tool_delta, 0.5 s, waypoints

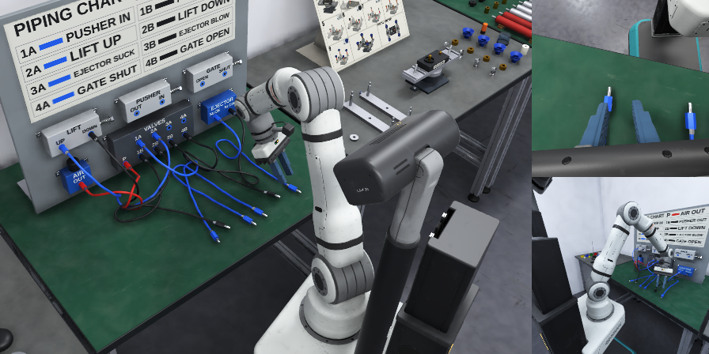R 101 1154 1211, 44 86 -24, -49 0 -87, 28. Base. Camera 1222, 3 69 72, 100 -4 0

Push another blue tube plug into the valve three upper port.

R503495511496501507500 B500500500
